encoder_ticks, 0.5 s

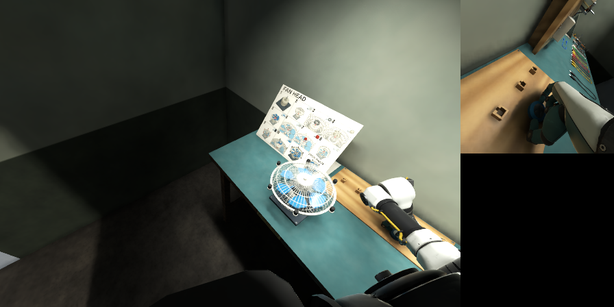R joints -10 54 68 34 -96 140, 162 -678 -2, 0 0 -100, -91 -42 0, 22, tips 17 21 106, 17 72 107, 6 44 66, -9 40 59, -21 40 53. Torso joints 430. Base. Head -15 46. Camera 69 -27 708, 67 -18 -72, -26 -97 0
1938,2661,2826,2439,954,3639,22,17,21,106,17,72,107,6,44,66,-9,40,59,-21,40,53,430,0,0,2048,1877,2571

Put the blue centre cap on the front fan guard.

1932,2696,2882,2411,924,3476,7,17,29,104,18,64,105,6,45,63,-10,41,57,-21,42,50,430,0,0,2048,1878,2571
